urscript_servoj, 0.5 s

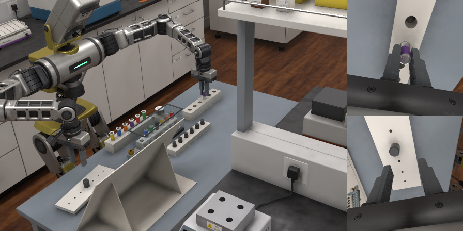R joints 119 68 -120 115 -82 83 -54, 386 -306 126, 0 0 -100, -99 -15 0, 40. L joints 106 73 -117 93 -86 79 -71, 426 430 72, 0 0 -100, -100 0 0, 15. Torso joints 412. Base. Camera 1506 -1112 1071, -55 66 -51, 79 60 -7
servoj([2.0763, 1.1825, -2.1031, 2.0142, -1.4275, 1.4423, -0.9479]) # right
rq_move(163) # right
servoj([1.8529, 1.2722, -2.0392, 1.6266, -1.4994, 1.3725, -1.2423]) # left
rq_move(221) # left
set_torso([0.412])
set_base([0.000, 0.000, 0.0000])

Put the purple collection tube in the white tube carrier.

servoj([1.8822, 1.2786, -2.0181, 1.6316, -1.4915, 1.4218, -1.2431]) # left
rq_move(232) # left
set_base([0.000, 0.000, -0.0001])
